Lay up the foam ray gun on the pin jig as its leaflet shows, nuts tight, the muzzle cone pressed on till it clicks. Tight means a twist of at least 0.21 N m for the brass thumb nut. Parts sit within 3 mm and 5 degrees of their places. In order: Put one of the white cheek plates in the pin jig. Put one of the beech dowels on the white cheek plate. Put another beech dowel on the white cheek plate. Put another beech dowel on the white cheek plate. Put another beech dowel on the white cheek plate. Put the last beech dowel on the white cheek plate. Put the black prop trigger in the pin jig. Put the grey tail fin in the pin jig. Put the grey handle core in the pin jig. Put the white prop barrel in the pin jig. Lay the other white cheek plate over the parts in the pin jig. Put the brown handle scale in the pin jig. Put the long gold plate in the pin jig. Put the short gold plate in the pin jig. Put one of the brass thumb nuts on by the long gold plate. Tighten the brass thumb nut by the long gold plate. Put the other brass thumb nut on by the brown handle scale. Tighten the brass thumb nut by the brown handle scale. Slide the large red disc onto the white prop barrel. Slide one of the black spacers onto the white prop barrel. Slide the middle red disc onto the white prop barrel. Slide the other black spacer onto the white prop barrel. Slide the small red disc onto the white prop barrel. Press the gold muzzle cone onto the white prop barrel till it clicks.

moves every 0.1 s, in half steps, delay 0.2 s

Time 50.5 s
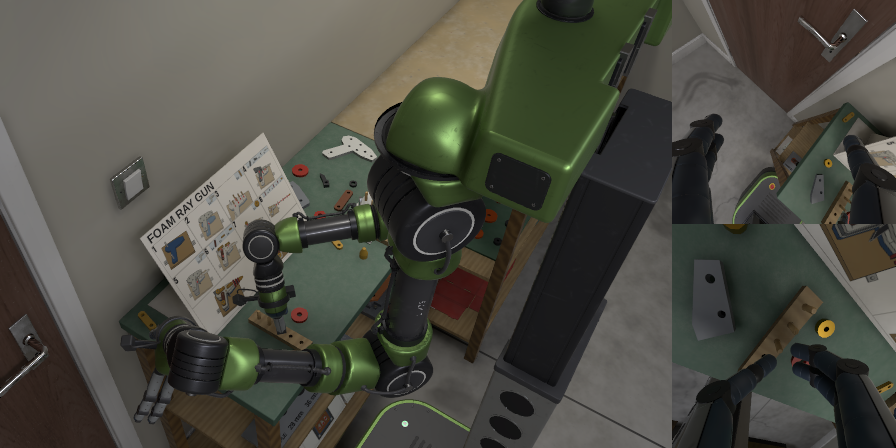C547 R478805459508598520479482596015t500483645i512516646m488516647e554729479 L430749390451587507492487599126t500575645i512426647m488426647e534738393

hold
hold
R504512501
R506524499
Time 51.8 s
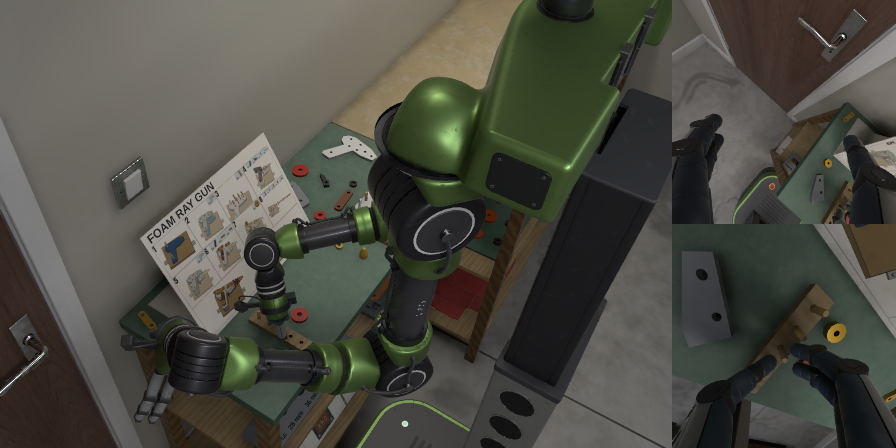C547 R479810458508598520479482596015t500483645i512516646m488516647e553728478 L430749390451587507492487599126t500575645i512426647m488426647e534738393

Rt500505500i500496500m500495500
Rt500505500i500496500m500495500
Rt500505500i500496500m500495500
Rt500505500i500496500m500495500
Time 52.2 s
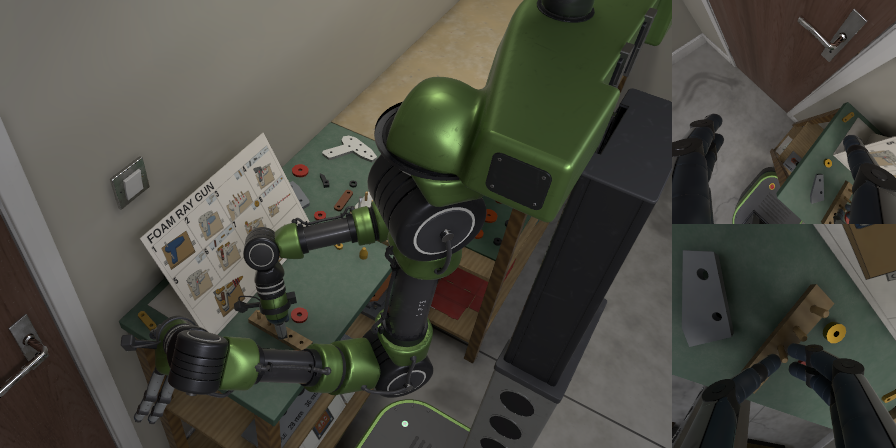C547 R479810458508598520478482596005t500489646i512511646m488511647e552728478 L430749390451587507492487599126t500575645i512426647m488426647e534738393

Rt500501500i500501500m500495500
Rt500503498i500498499m500499499
Ri500497498m500500499
R504492501t500504499i500495499m500499499
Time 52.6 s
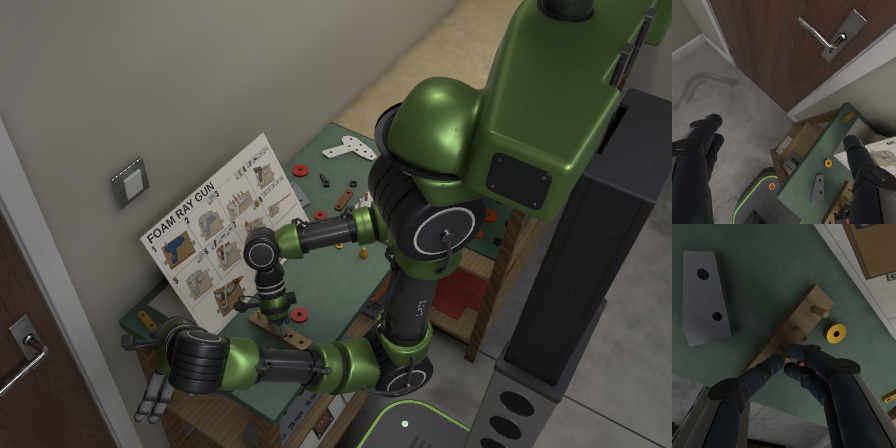C547 R479810458508598520478482596000t500492646i512511647m488506647e552728478 L430749390451587507492487599126t500575645i512426647m488426647e534738393

R504484501i500495499
R502478500
R502474500
R502466500
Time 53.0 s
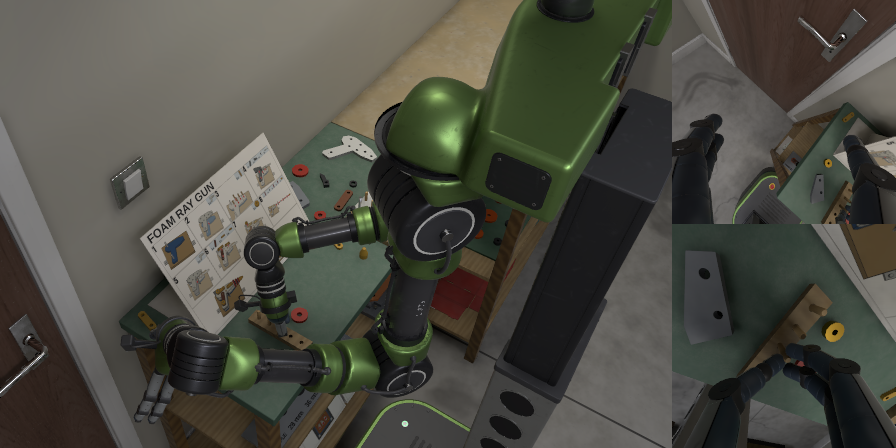C547 R479808458508598520478482596000t500493646i512511647m488505646e553729478 L430749390451587507492487599126t500575645i512426647m488426647e534738393

R502458500
R502466500
hold
hold
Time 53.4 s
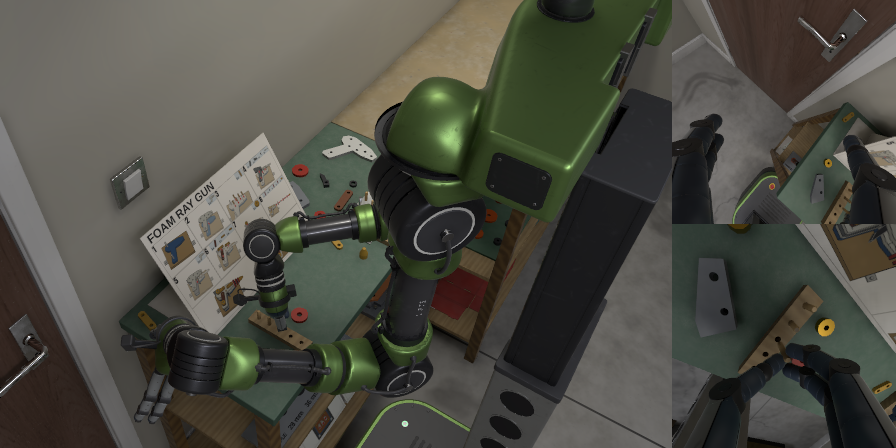C547 R479802458508598520478482596000t500493646i512511647m488505646e555729479 L430749390451587507492487599126t500575645i512426647m488426647e534738393

hold
hold
R513488519500512500500
R524478539500524500500
R543476570500534500500
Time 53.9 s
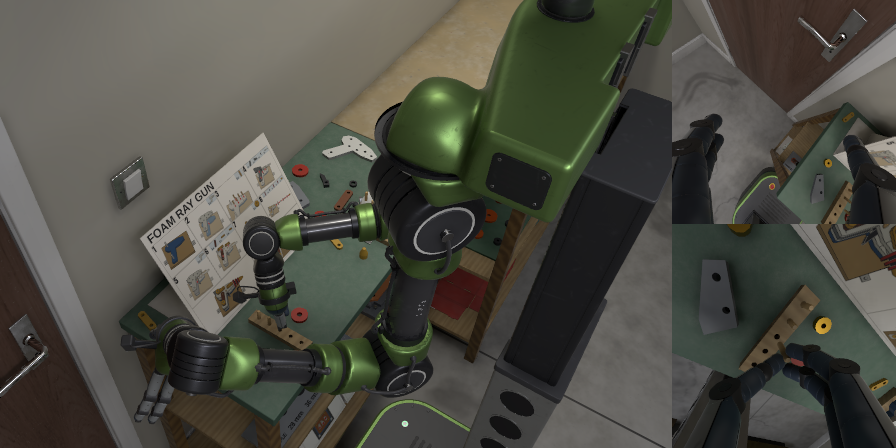C547 R479801459509598520480482596000t500493646i512510647m488505646e555729479 L430749390451587507492487599126t500575645i512426647m488426647e534738393

R556480595500540500500
R569482614500544500500
R572482620500544500500
R574478623500542500500
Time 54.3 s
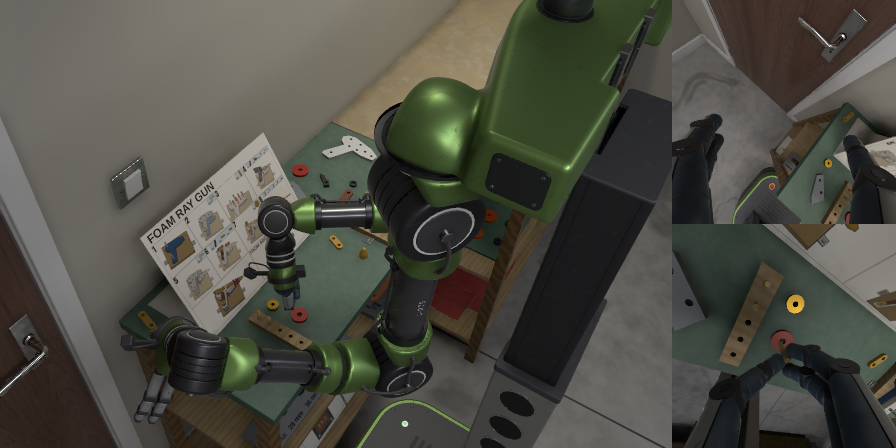C547 R487798473513598517502483598000t500493646i512510647m488505646e567734484 L430749390451587507492487599126t500575645i512426647m488426647e534738393

R574474621502542500500
R574470621502542500500
R574466621502544498500
R574464621502544498500
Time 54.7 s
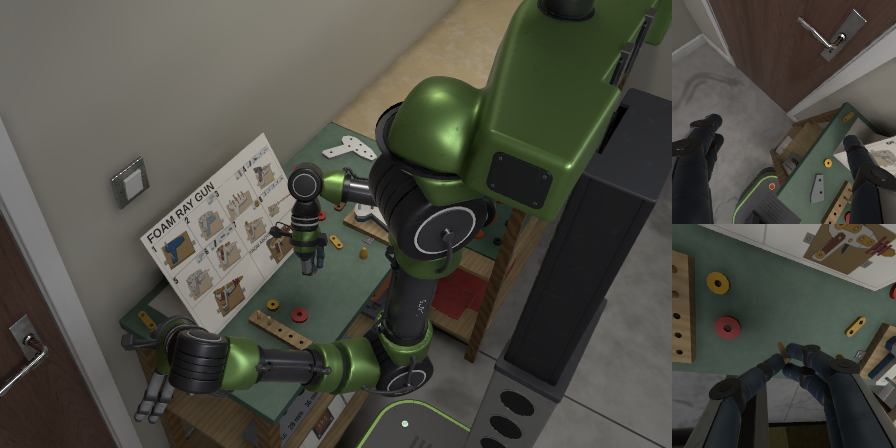C547 R500794494516598513527483595000t500493646i512510647m488505646e580737488 L430749390451587507492487599126t500575645i512426647m488426647e533738393

R573464618502544498500
R571466618502546498500
R569468616502546498500
R568472613502546498500
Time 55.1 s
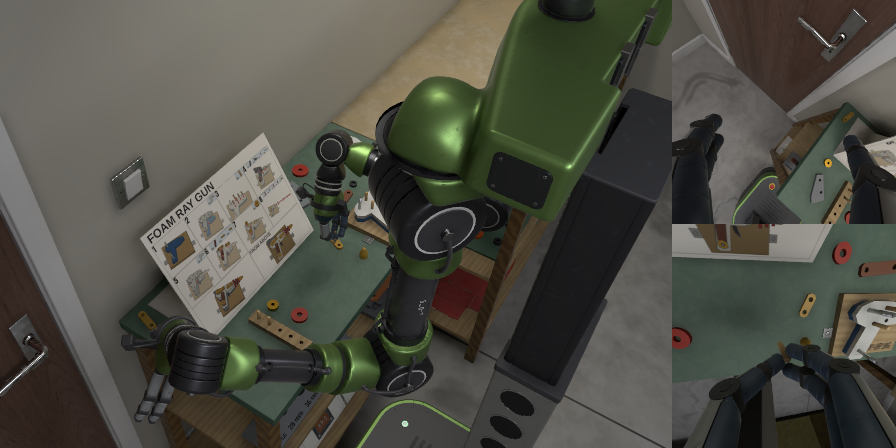C547 R512788514519598508551483585000t500493646i512510647m488505646e588738488 L430749390451587507492487599126t500575645i512426647m488426647e533738393

R566478609502546498500
R563486604500546498500
R558496599500546500500
R555508593502546500500
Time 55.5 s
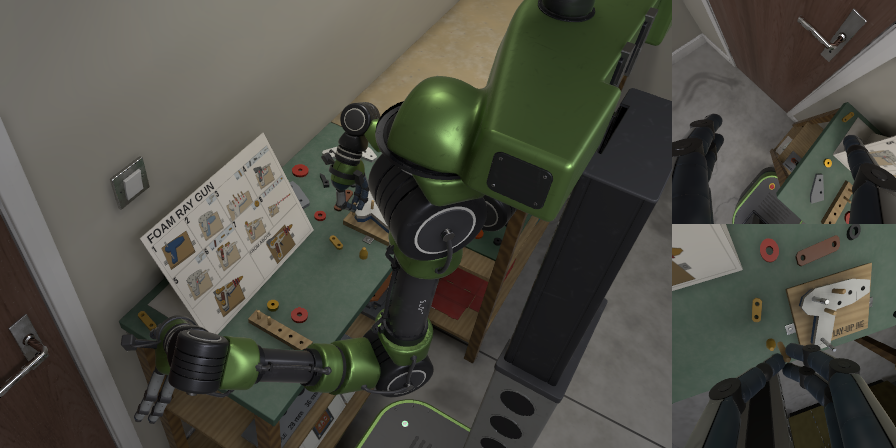C547 R523784533521598502572483567000t500493646i512510647m488505646e590738489 L430749390451587507492487599126t500575645i512426647m488426647e533738393

R550520588502546498500
R545536579502546498500
R540550572502546498500
R533558556502544500500
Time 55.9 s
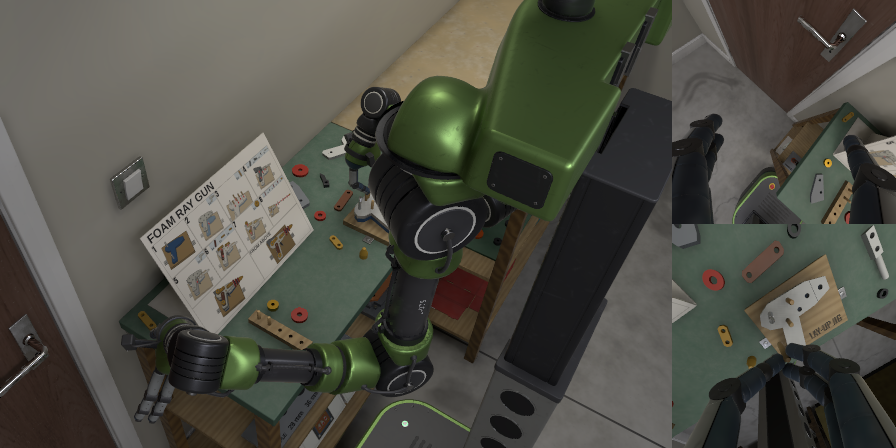C547 R531787548521598496587483545000t500493646i512510647m488505646e589738492 L430749390451587507492487599126t500575645i512426647m488426647e533738393

R525558543502540500500
R514542523502526500500
R508522510502514500500
hold
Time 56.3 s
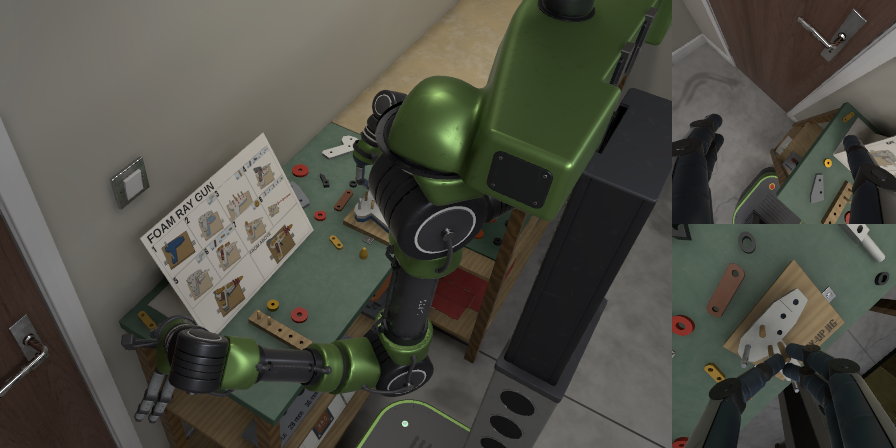C547 R536796557520598492596483523000t500493646i512510647m488505646e589738493 L430749391451587507492487599126t500575645i512426647m488426647e533738393

hold
Rt500502499i500494498
hold
R498504500501500496500
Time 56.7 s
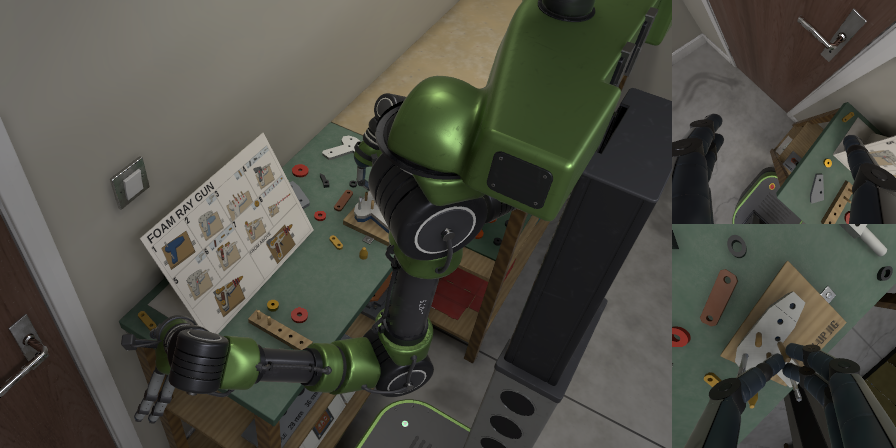C547 R536797557520598492596482521000t500493646i512510647m488505646e590738493 L430749390451587507492487599126t500575645i512426647m488426647e533738393

R496514499501500492500
R496520501502500490500
R498522500
R500520500
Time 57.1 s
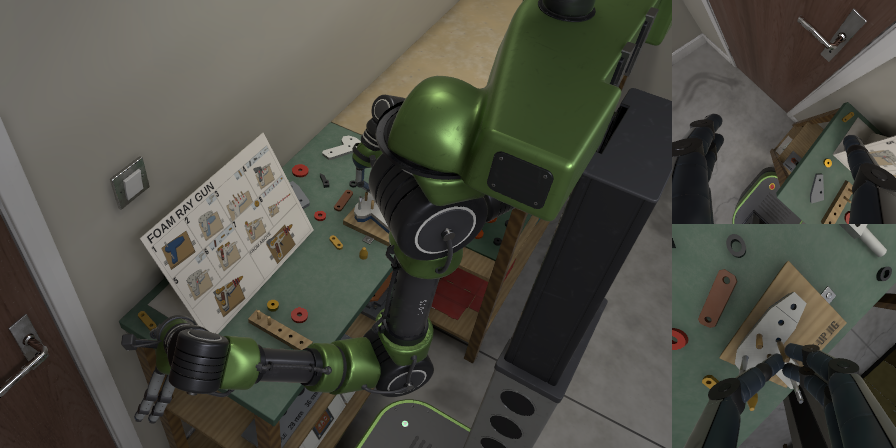C547 R536799557523597492595479521000t500492646i512510647m488505646e589738494 L430749390451587507492487599126t500575645i512426647m488426647e533738393

R500520498
R502516498
R502510500
hold
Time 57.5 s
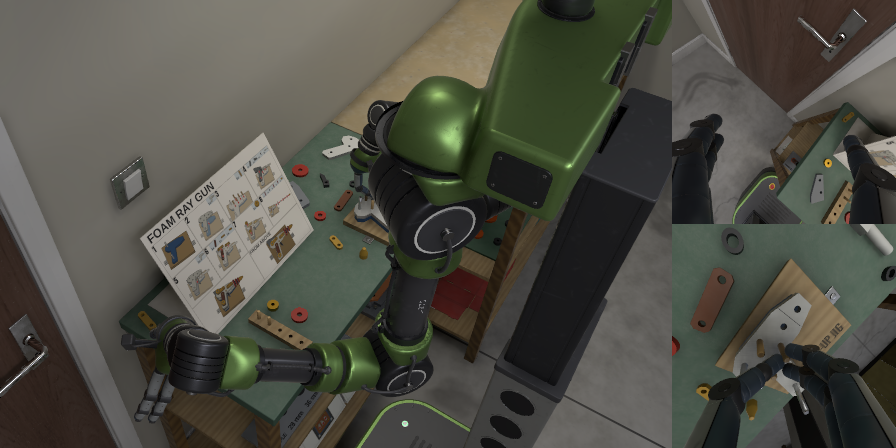C547 R535803557525597493595477521000t500492646i512510647m488505646e588738494 L430749390451587507492487599126t500575645i512426647m488426647e533738393

hold
hold
Rt500501499i500498499
Rt500499500i500499500
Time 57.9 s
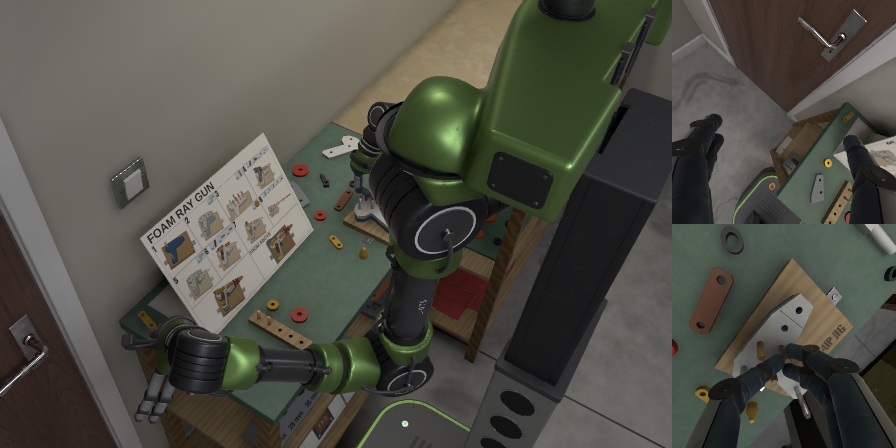C547 R535803557524597493595478521000t500492646i512510647m488505646e588738494 L430749390451587507492487599126t500575645i512426647m488426647e533738393

Rt500498500i500501500m500502500
Rt500497500i500503500m500503500
Rt500496500i500504500m500505500
Rt500493500i500507500m500508501
Ri500504500m500507501
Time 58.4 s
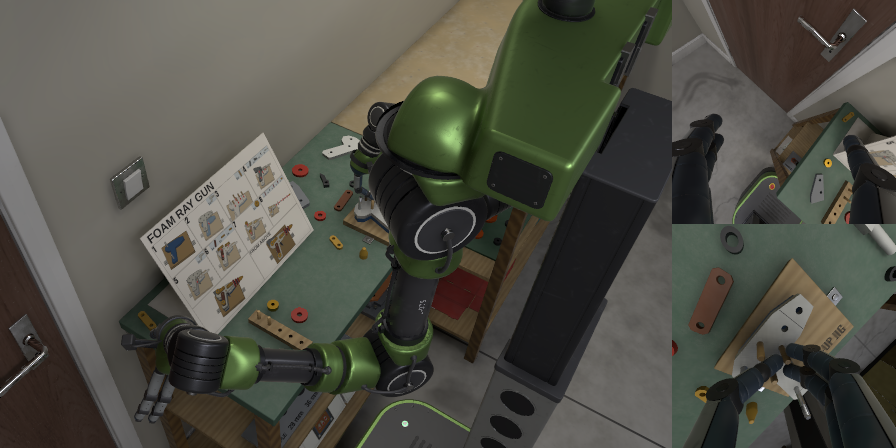C547 R535803557524597493595478521002t500490645i512512647m488507645e588738494 L430749390451587507492487599126t500575645i512426647m488426647e533738393

Ri500502500m500505501
Rm500503500
hold
R500494498m500501500
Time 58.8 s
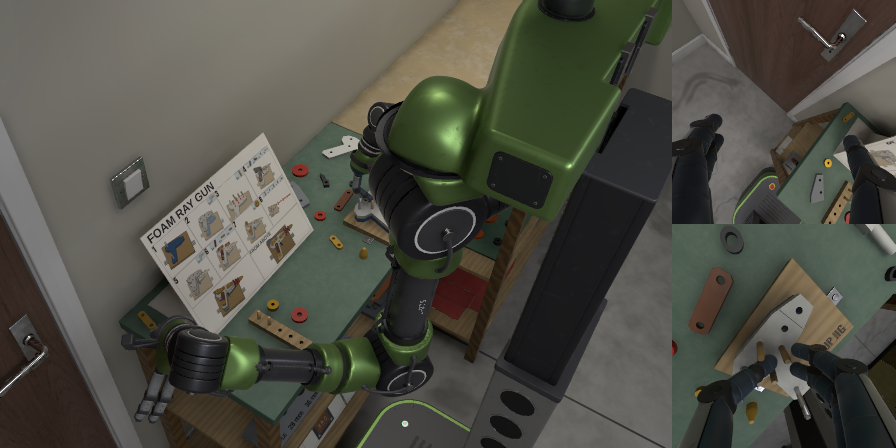C547 R535803557524597493595478521015t500483646i512516647m488514646e588738494 L430749390451587507492487599126t500575645i512426647m488426647e533738393

R500486498
R502478498
R502472498
R502474498
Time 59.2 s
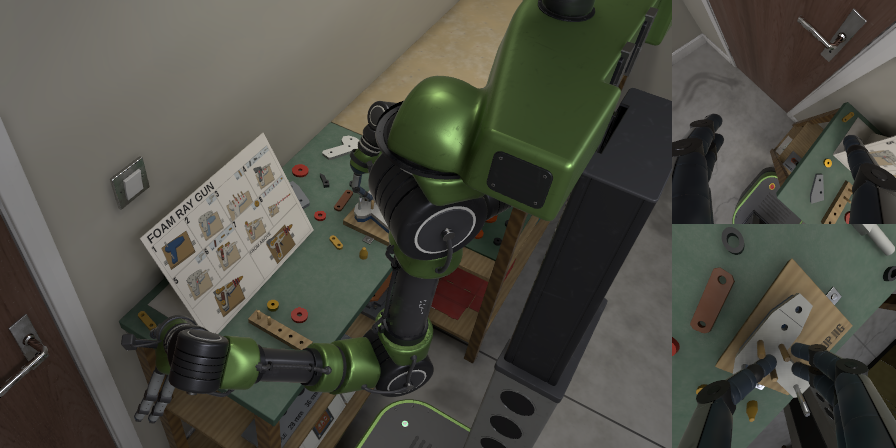C547 R535801557524597493595478521015t500483646i512516647m488515646e588738494 L430749390451587507492487599126t500575645i512426647m488426647e533738393

hold
R502492500
hold
hold
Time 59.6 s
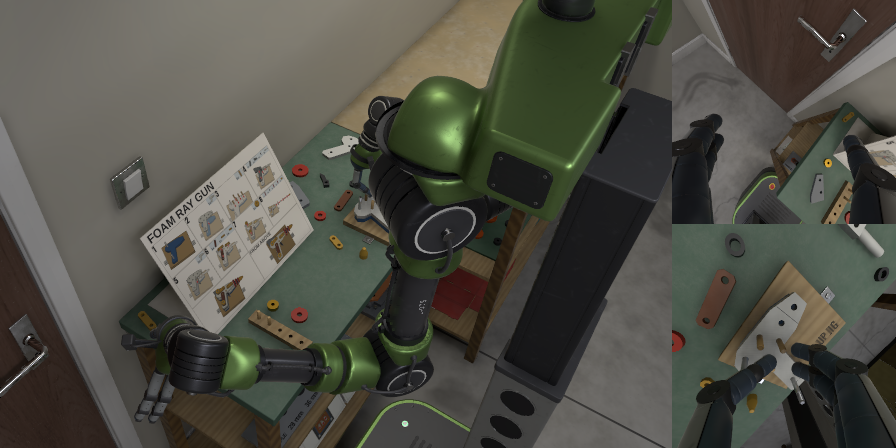C547 R535798557524597493595478521015t500483646i512516647m488515646e588738494 L430749390451587507492487599126t500575645i512426647m488426647e533738393

hold
R499478494500498500500
R496456485500494500500
R490434464500488500500
R486424443500484500500
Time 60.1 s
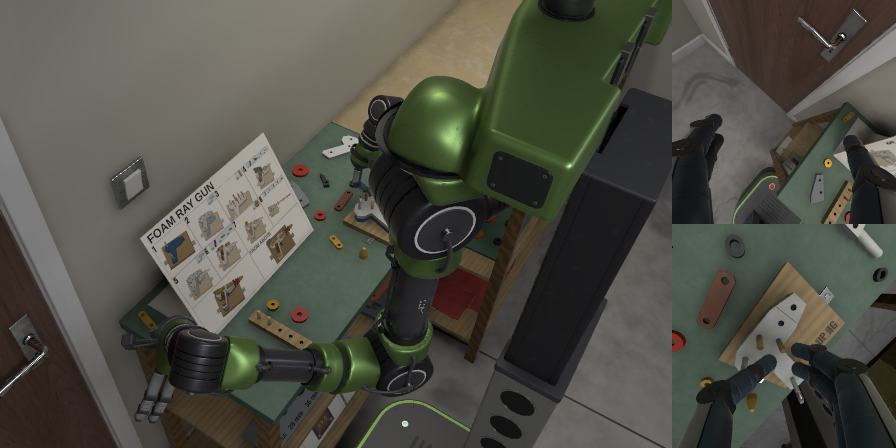C547 R535796557524597493595478522015t500483646i512516647m488515646e589738494 L430749391451587507492487599126t500575645i512426647m488426647e533738393

R481416426500478500500
R480414419498476500500
R479416421498476498500
R480424428498478498500
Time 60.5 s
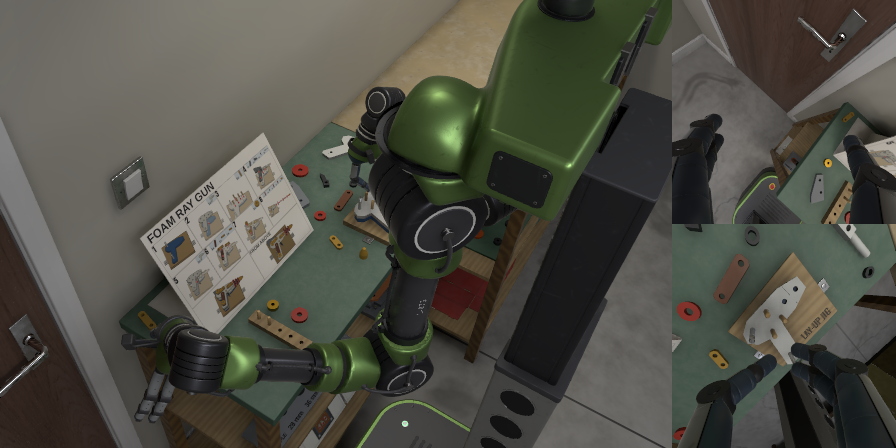C547 R532783547525597496592478531015t500483646i512516647m488515646e591738490 L430749390451587507492487599126t500575645i512426647m488426647e533738393

R484436440498482500500
R488450453498486500500
R493470470
hold
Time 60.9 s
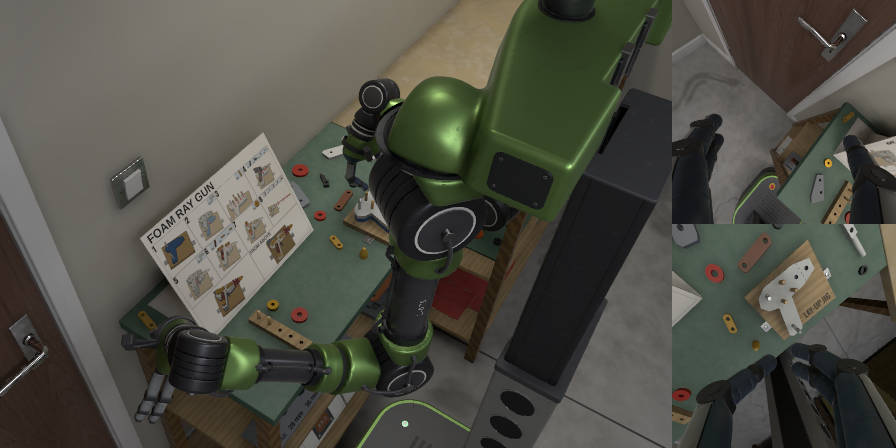C547 R529771535526597499588477543015t500483646i512516647m488515646e591738488 L430749390451587507492487599126t500575645i512426647m488426647e533738393

R501496494
R502498498
hold
hold
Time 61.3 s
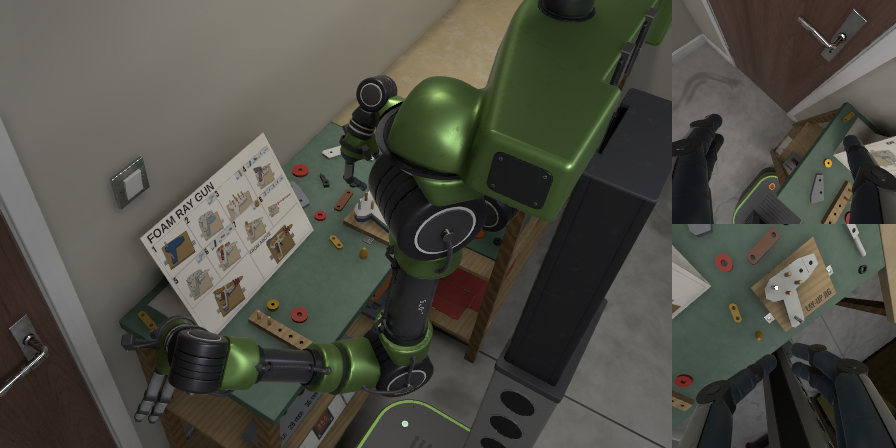C547 R528768533526597499586477545015t500483646i512516647m488515646e591738488 L430749390451587507492487599126t500575645i512426647m488426647e533738393

R502502500 L502502498
R502514500e500514500 L502514498e500514500
R502530500e500532500 L502530498e500532500
R502548498e500546500 L502546500e500546500
R502560498e502552498 L502560500e504552501
R502562498e502552498 L502562500e504552501
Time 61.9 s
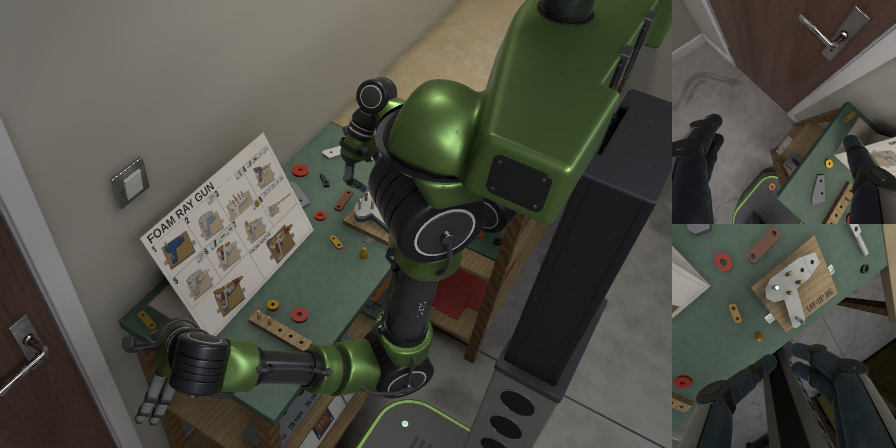C547 R528772533526597499586477545015t500483646i512516647m488515646e591742488 L430753390451587507492487599126t500575645i512426647m488426647e534742393

R502556500e502552498 L502556498e502552500
R502550500e500552500 L502548498e500552500
R502550500e500552500 L502548498e500552500
R502550500e500552500 L502548500e500552500
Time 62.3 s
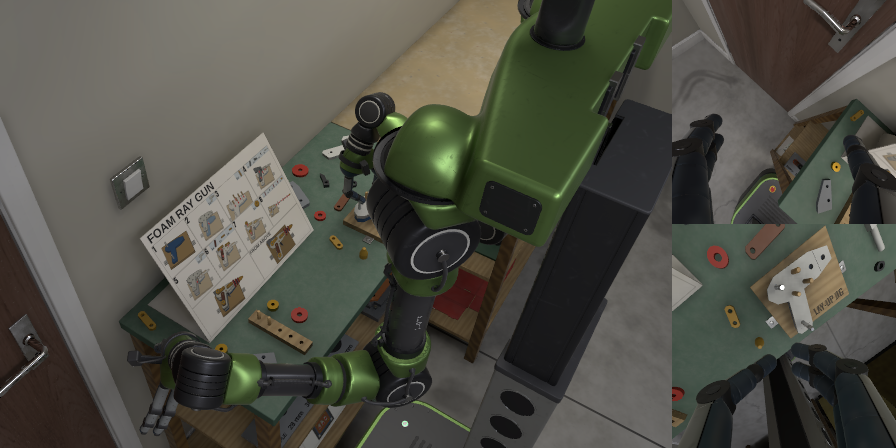C547 R528782533526597499586477545015t500483646i512516647m488515646e591751488 L430763390451587507492487599126t500575645i512426647m488426647e534751393

R502548498e500552500 L502548500e500552500
R502548498e500552500 L502548500e498552500
R502540498e498552502 L502540498e496552499
R502526500e497540504 L502526498e494540499
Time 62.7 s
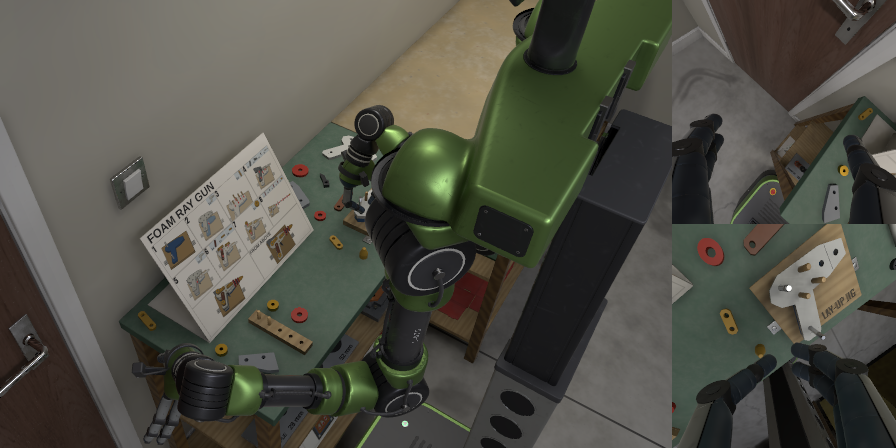C547 R528791533526597499586477545015t500483646i512516647m488515646e591760488 L430772390451587507492487599126t500575645i512426647m488426647e534760393

R502512500
hold
hold
R501498496500498500500m500501500
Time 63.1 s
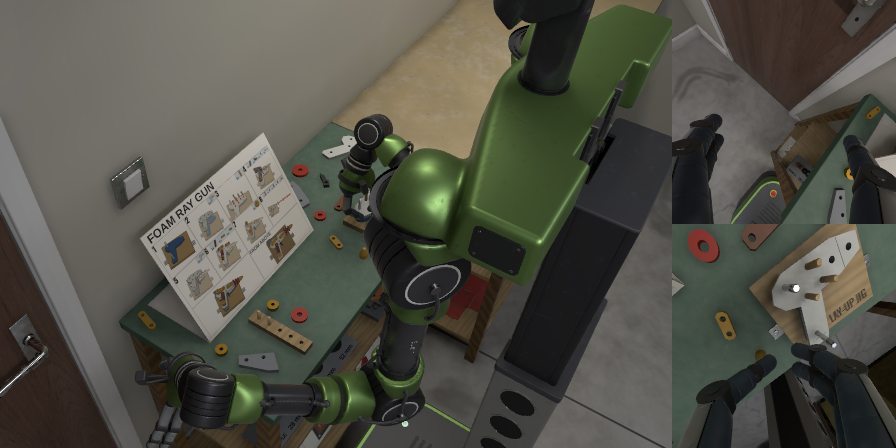C547 R528795533526597499586477545015t500483646i512516647m488515646e591765488 L430776390451587507492487599126t500575645i512426647m488426647e533765393

R491486484500492500500
R475476467500484502500
R452484439500474502500 L502500500
R430502411500466502500
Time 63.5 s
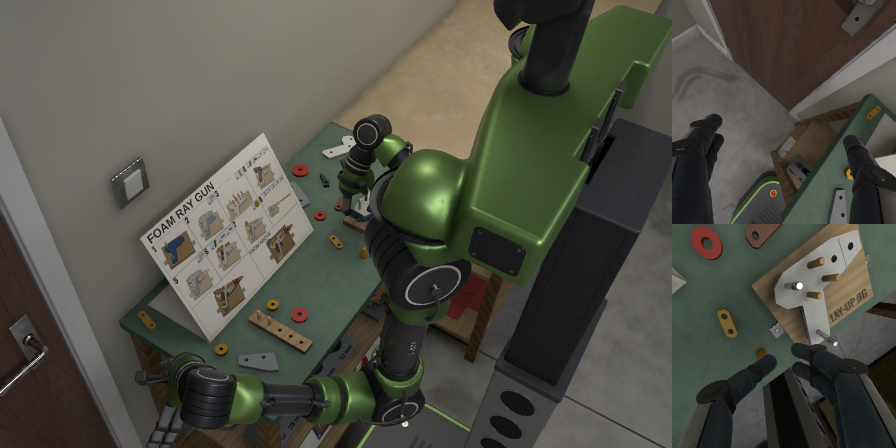C547 R526793530526597500585477548015t500483646i512516647m488516646e590765489 L430776390451587507492487599126t500575645i512426647m488426647e533765393

R417518392498460502500
R414524386498458502500
R416524386496456501500
R420522391495454503500
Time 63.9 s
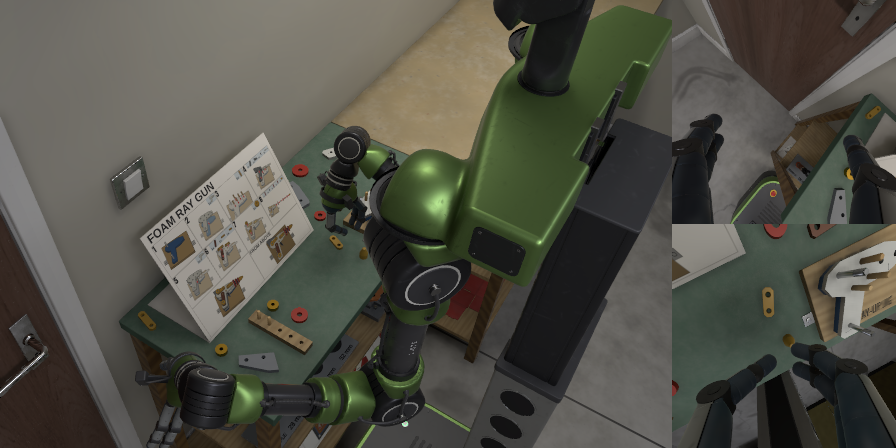C547 R513795514525597506572478566016t500483646i512516647m488516646e586765489 L430776390451587507492487599126t500575645i512426647m488426647e533765393

R423518395495452503500
R424512399497452504500
R424508399497452504500
R423508397497452504500
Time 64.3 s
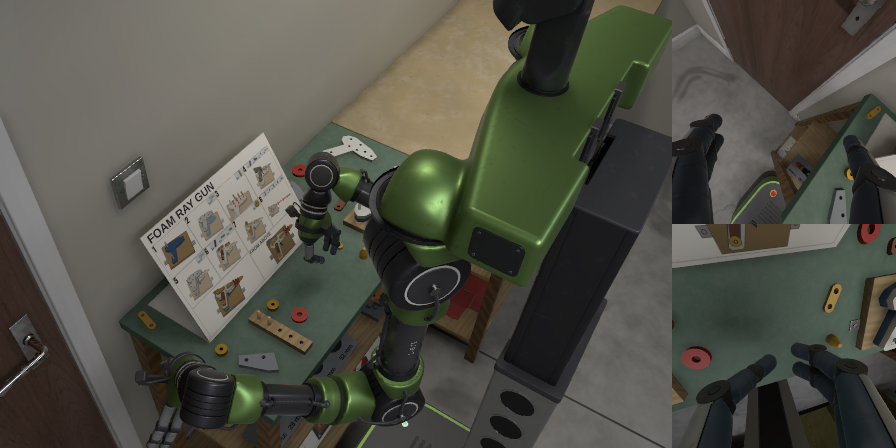C547 R499798496522597511551479583016t500483646i512516647m488516646e578764489 L430776390451587507492487599126t500575645i512426647m488426647e533765393

R419510393495452503500
R418512388495454503500
R421514395496460501500
R431518405498466502500
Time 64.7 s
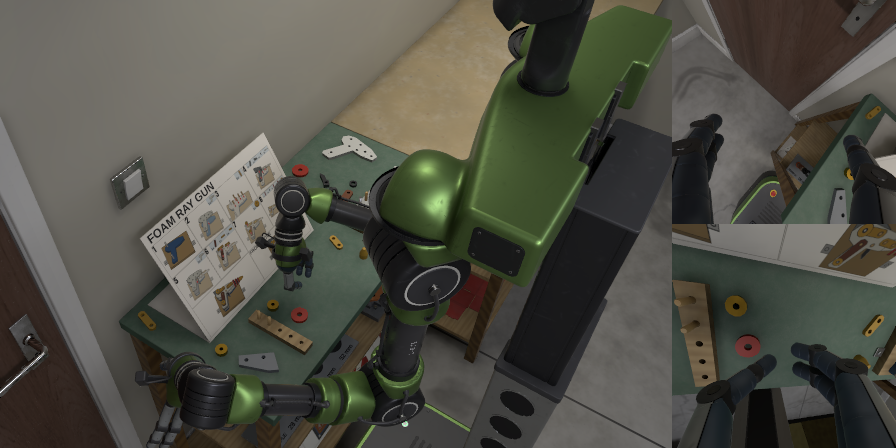C547 R485800478517597515526481595016t500483646i512516647m488516646e565760486 L430776390451587507492487599126t500575645i512426647m488426647e534765393

R444522425498470502500
R459524444497476504500
R478516466497484504500
R491508484
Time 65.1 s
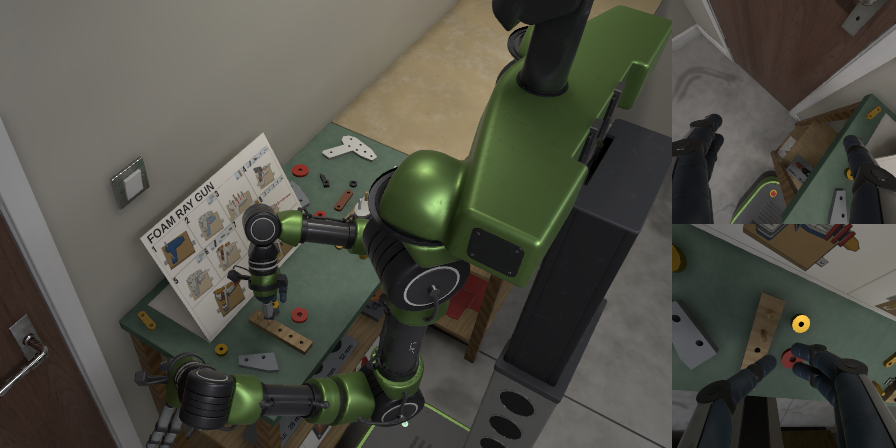C547 R474804464514597517508481598016t500483646i512516647m488516646e553756481 L430776390451587507492487599126t500575645i512426647m488426647e534765393

hold
R502500500
hold
hold
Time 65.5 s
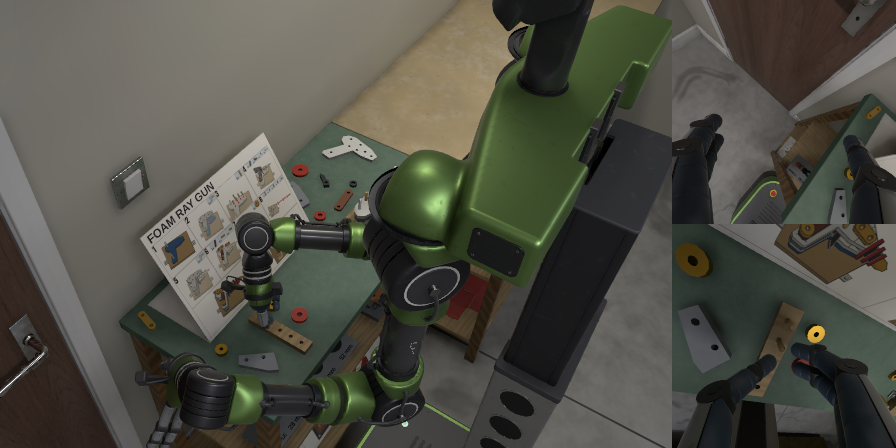C547 R472805462512598517504482598016t500483646i512516647m488516646e552755480 L430776390451587507492487599126t500575645i512426647m488426647e534765393

R504512501
R504526503500500498500
R504530503
R502524502
R502514500
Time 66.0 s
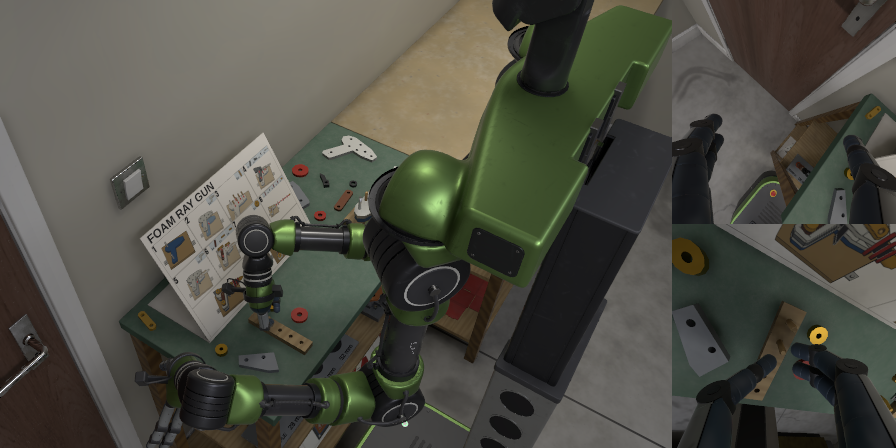C547 R473808462513598517504482598016t500483646i512516647m488516646e552755480 L430776390451587507492487599126t500575645i512426647m488426647e534765393

hold
hold
hold
R504500501t500504500i500495500m500496500
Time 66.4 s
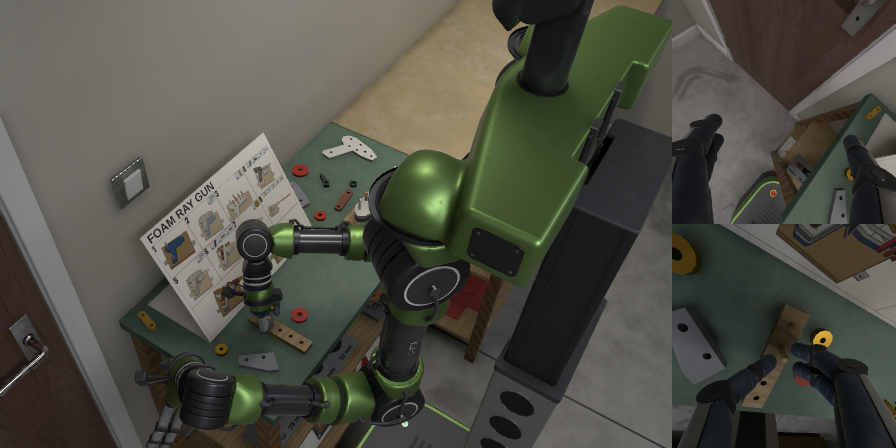C547 R472810462513598517504482598016t500483646i512516647m488516646e552755480 L430776390451587507492487599126t500575645i512426647m488426647e534765393

Rt500505500i500494500m500495500
Rt500505500i500494500
Rt500505500i500494500m500495500
Rt500505500i500494500m500495500
Rt500505500i500494499m500495500
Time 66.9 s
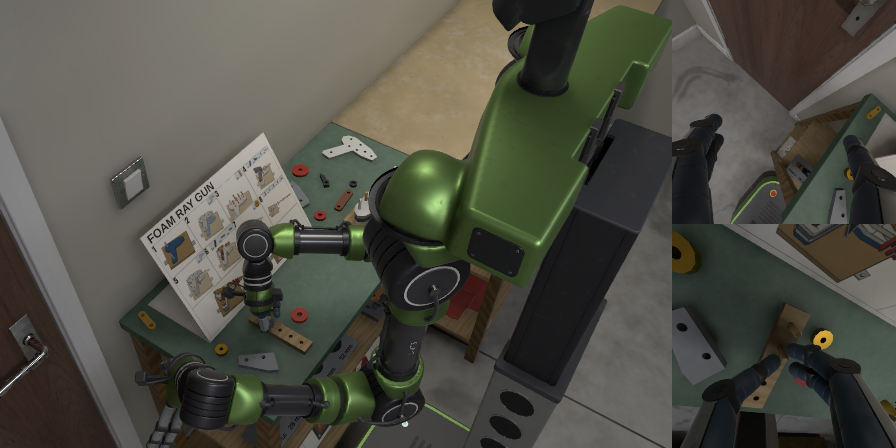C547 R473810462513598517504482598004t500489646i512510647m488511647e552755480 L430776390451587507492487599126t500575645i512426647m488426647e534765393

Rt500500499i500499499m500495500
Rt500503498i500495498m500499499
R502498500t500504498m500500499
R502492500
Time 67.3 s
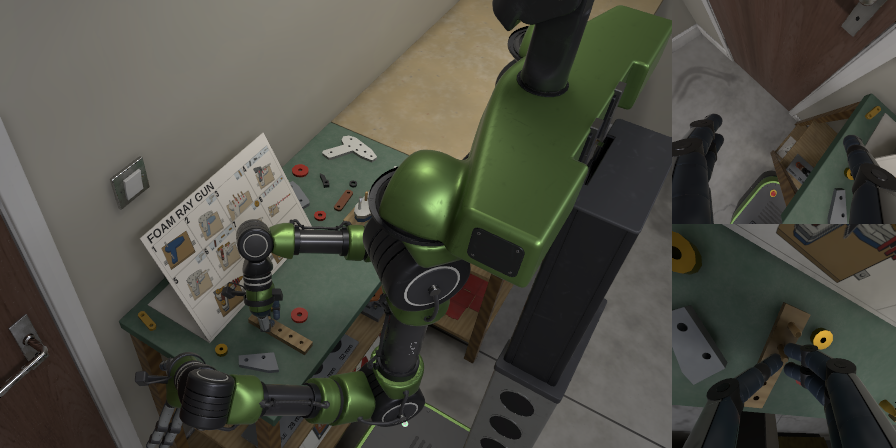C547 R473810462513598517504482598000t500490646i512509648m488506646e552755480 L430776390451587507492487599126t500575645i512426647m488426647e534765393

R502484500i500495498
R502478500
R502474500
R502464500
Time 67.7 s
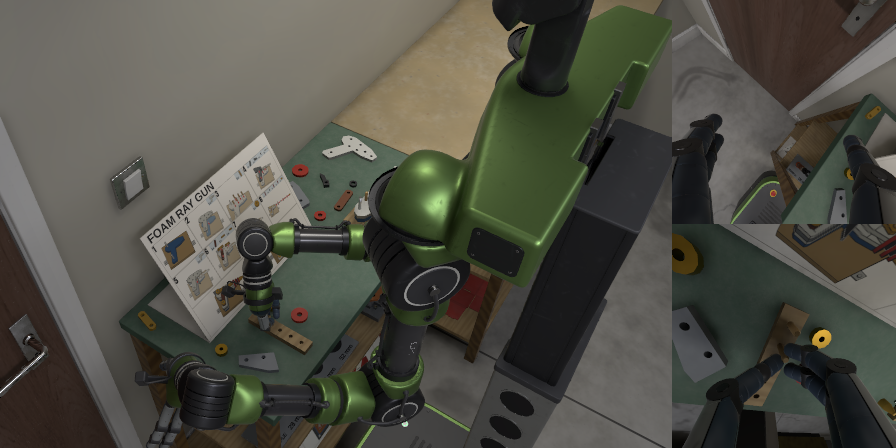C547 R473808462513598517504482598000t500491645i512509648m488506646e552755480 L430776390451587507492487599126t500575645i512426647m488426647e534765393

R502458500
R504466501
hold
hold
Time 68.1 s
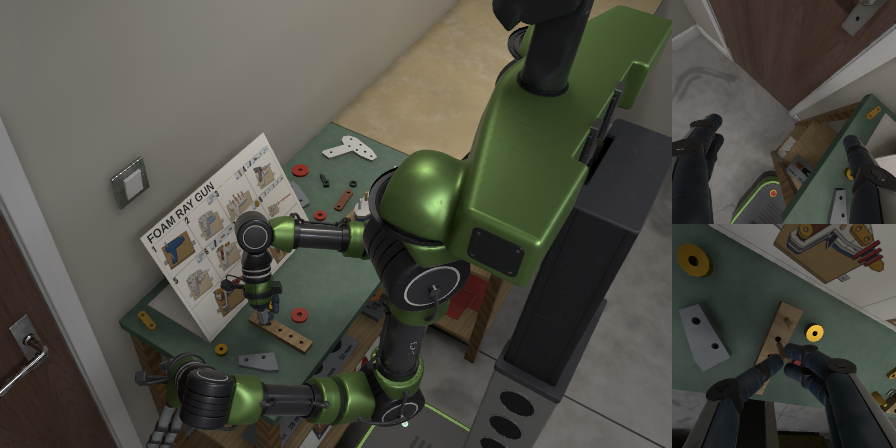C547 R472803462513598517504482598000t500491645i512509648m488506646e551755480 L430776390451587507492487599126t500575645i512426647m488426647e534765393

hold
hold
R513492517500510500500
R526486537500522500500
R545490569500534500500
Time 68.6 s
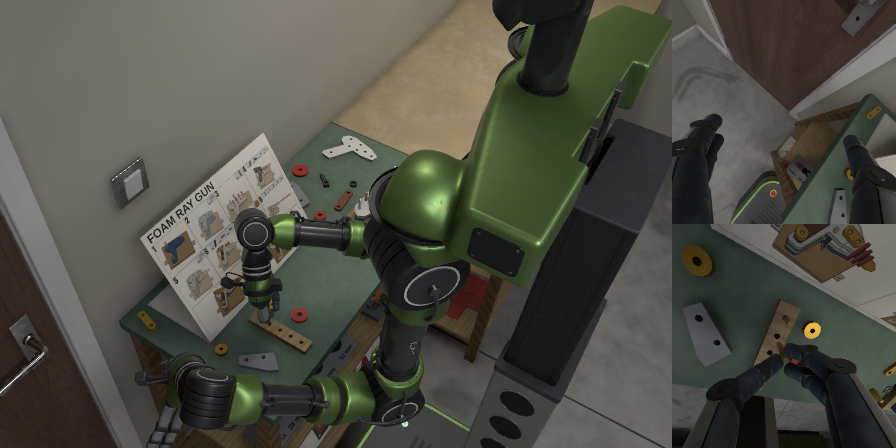C547 R473802463514598517506482598000t500491645i512509648m488506646e552755480 L430776390451587507492487599126t500575645i512426647m488426647e534765393

R558494595500540500500
R567496615500544500500
R567490625500546500500
R565482627502548500500
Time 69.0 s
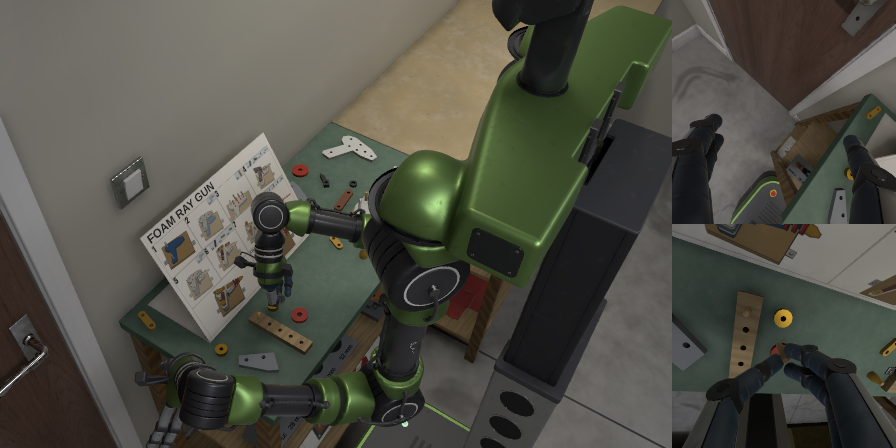C547 R481800477517598513527483595000t500491645i512509648m488506646e562759486 L430776390451587507492487599126t500575645i512426647m488426647e534765393

R561472626502548500500
R560464624502546500500
R558458622502546498500
R556454619502546498500
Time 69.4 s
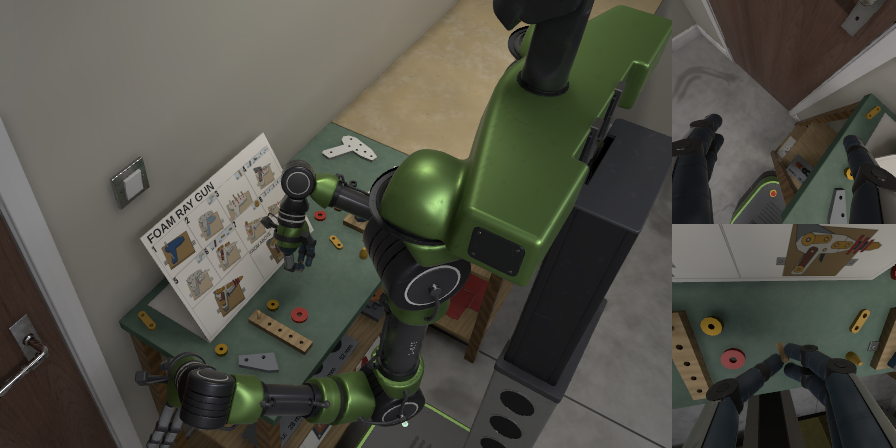C547 R492796498519598508552483583000t500491645i512509648m488506646e572762491 L430776390451587507492487599126t500575645i512426647m488426647e533765393

R555452617502546498500
R555452615502546498500
R557456614502546498500
R560462610502546500500
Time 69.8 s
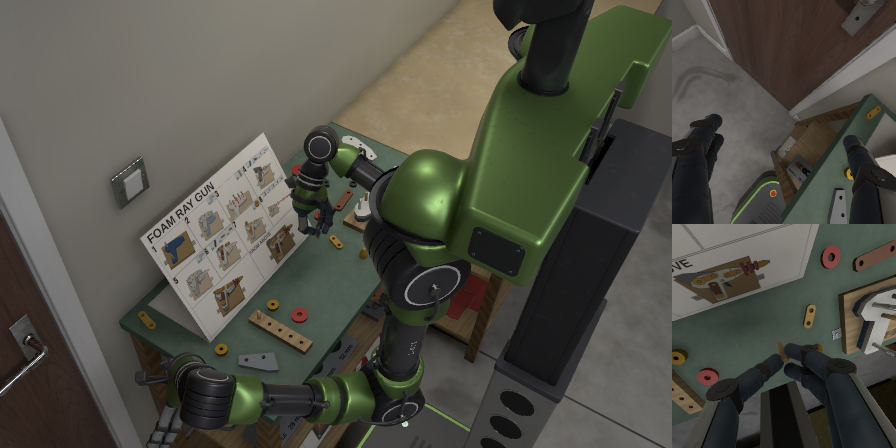C547 R501789519521598503573482566000t500491645i512509648m488506646e575763495 L430776390451587507492487599126t500575645i512426647m488426647e533765393

R564470609502546500500
R571482606500546498500
R575494604500546498500
R580510601502546498500
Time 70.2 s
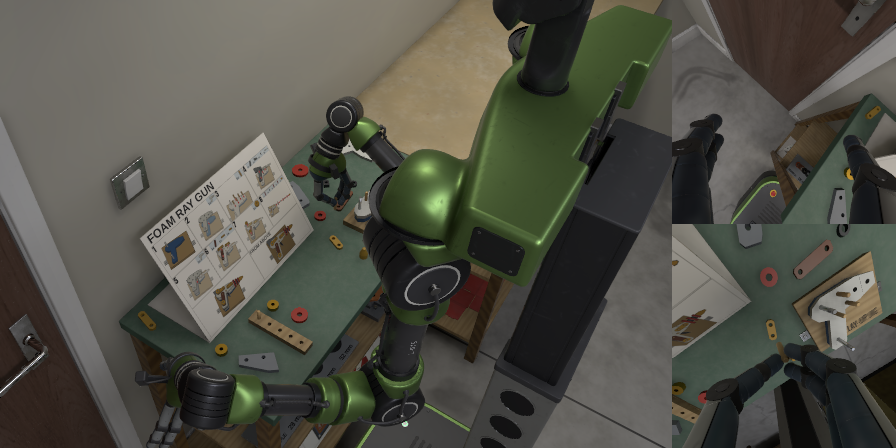C547 R512783537521598497588483543000t500491645i512509648m488506646e577763499 L430776390451587507492487599126t500575645i512426647m488426647e533765393

R585526596502546500500
R586544588502546500500
R584556578502542500500
R571560561502538498500
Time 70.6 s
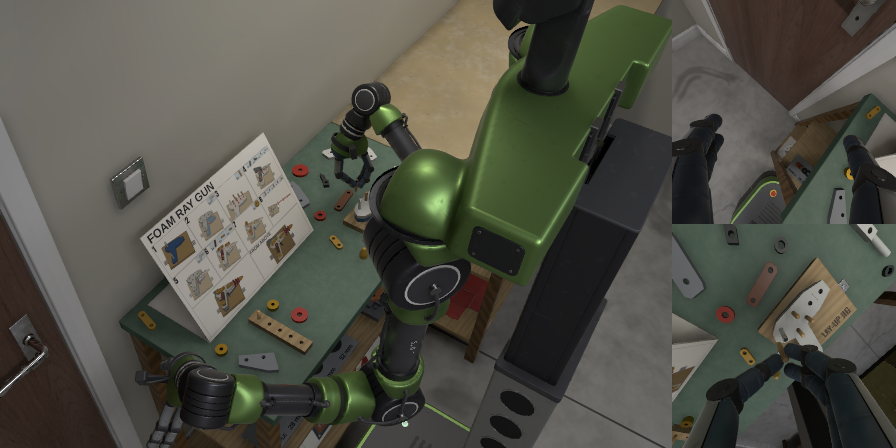C547 R525787554519598491597483517000t500491645i512509648m488506646e582763501 L430776390451587507492487599126t500575645i512426647m488426647e533765393

R556556542502532498500
R532540524502522498500
hold
hold
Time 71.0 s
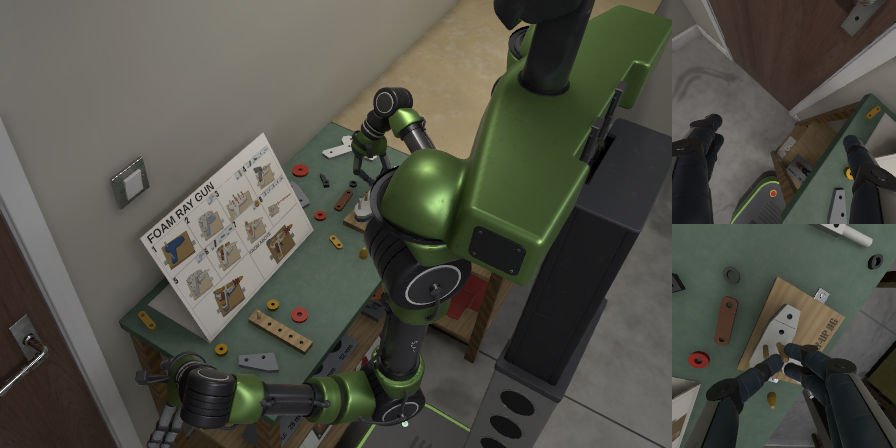C547 R535796563518598487598482497000t500491645i512509648m488506646e586764499 L430776390451587507492487599126t500575645i512426647m488426647e533765393

R502500498
hold
hold
hold
hold
